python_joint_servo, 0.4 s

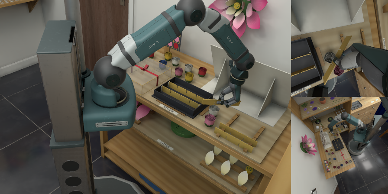R joints -9 48 87 52 28, 554 106 107, -66 18 -73, 68 -27 -68, 0, tips 36 53 117, 21 47 121, 6 33 87. Torso joints 636. Base. Camera 38 -822 859, 15 79 -59, 99 -15 5
arm.servo_j([-0.153, 0.834, 1.515, 0.914, 0.485])
arm.gripper.move(0.000)
arm.move_thumb(0.036, 0.053, 0.117)
arm.move_index(0.021, 0.047, 0.121)
arm.move_middle(0.006, 0.033, 0.087)
torso.move(0.636)
base.move(0.000, 0.000, 0.000)

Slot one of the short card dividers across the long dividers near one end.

arm.servo_j([-0.258, 0.803, 1.577, 0.878, 0.269])
arm.move_thumb(0.031, 0.055, 0.117)
